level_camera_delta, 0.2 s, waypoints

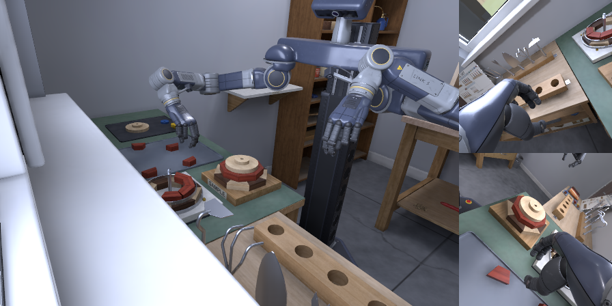R -137 419 988, -1 100 -1, 75 0 -66, 38, tips 15 20 124, 24 73 126, 7 73 126, -10 40 66, -21 39 60. L 284 298 700, 0 100 0, 67 0 75, 30, tips 15 -24 124, 24 -69 125, 7 -70 125, -10 -40 66, -22 -39 59. Base. Camera 533, 2 42 91, 100 -4 0

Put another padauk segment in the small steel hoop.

R502523528501493499499t500500501i500500500m500500500r500500499l500500500 L500500500500500500501t500500500i500500500r500500500l501500500 B500500500
